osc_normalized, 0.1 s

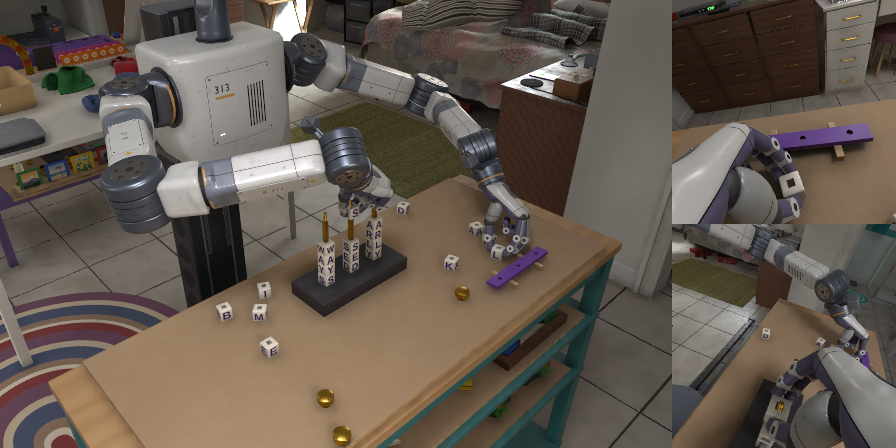R 481 -1 987, -40 0 -92, -1 100 0, 19, tips 15 29 124, 24 62 125, 7 62 125, -10 43 56, -22 42 51. L 632 291 833, 12 -39 -91, -96 -29 0, 21, tips 15 -27 125, 24 -63 126, 6 -64 126, -10 -40 66, -22 -39 60. Base. Camera 1189 -668 1564, -63 56 -53, 67 74 -1

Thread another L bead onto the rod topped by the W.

[0.000, 0.001, -0.088, 0.000, 0.000, 0.000, 0.93, 0.000, 0.000, 0.000, 0.000, 0.000, 0.000, 0.000, 0.000, 0.000, 0.000, 0.000, 0.000, 0.000, 0.000, 0.000, 0.000, 0.000, 0.000, 0.000, 0.000, 0.000, 0.92, 0.000, -0.032, -0.014, -0.007, 0.021, -0.007, 0.000, 0.020, -0.008, 0.000, 0.000, 0.000, 0.000, 0.000, 0.000, 0.000, 0.000, 0.000]
